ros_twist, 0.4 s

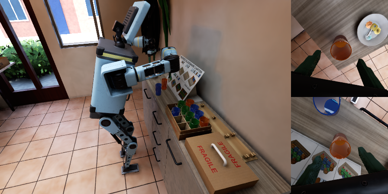R 442 89 141, 1 1 -100, -67 74 0, 82. L 434 495 143, 0 0 -100, -74 -68 0, 82. Base. Camera 24 -1004 689, 17 81 -56, 97 -23 -3

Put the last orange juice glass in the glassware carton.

right_twist: {linear: {x: -0.002, y: 0.002, z: -0.102}, angular: {x: 0.00, y: 0.00, z: 0.00}}
right_gripper: {position: 0.082}
left_twist: {linear: {x: 0.000, y: 0.000, z: 0.000}, angular: {x: 0.00, y: 0.00, z: 0.00}}
left_gripper: {position: 0.082}
cmd_vel: {linear: {x: 0.000, y: 0.000}, angular: {z: 0.000}}
